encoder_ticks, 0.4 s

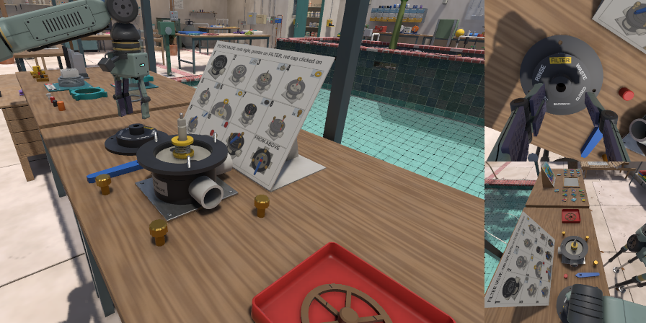R joints -84 106 74 90 72 106 140, 640 301 97, 0 -1 -100, 48 -88 0, 56. Torso joints 567. Camera 395 -466 331, 56 69 -45, 79 -62 3
1095,3259,2888,3076,2872,3249,3644,56,567

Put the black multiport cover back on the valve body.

1091,3248,2902,3078,2887,3238,3637,56,567
